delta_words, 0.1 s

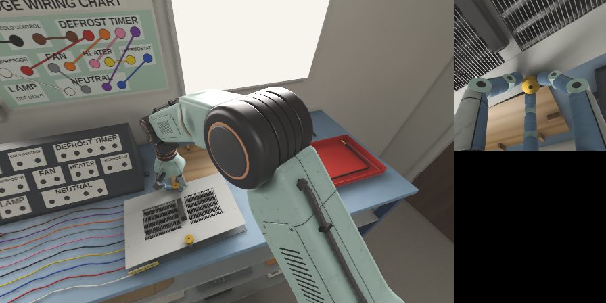R -178 562 421, -1 100 0, -78 -1 62, 26, tips 0 -21 146, 17 10 146, -19 11 146. Base. Camera 633, 0 69 72, 100 0 0

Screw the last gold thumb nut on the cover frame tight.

R right 0 ccw 28 close 1t500499500i500499500m500500500 B500500500
